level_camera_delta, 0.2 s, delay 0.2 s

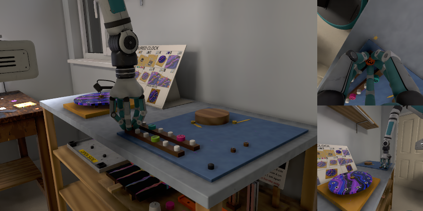R -104 258 803, 0 100 -1, 93 0 37, 21, tips 0 -17 148, 16 -5 148, 11 15 148, -11 16 147, -18 -6 147. Base. Camera 295, -1 24 97, 100 4 0

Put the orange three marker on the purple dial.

R500490502500500500483t500507495i491503494m494492494r506492494l509503494 B500500500
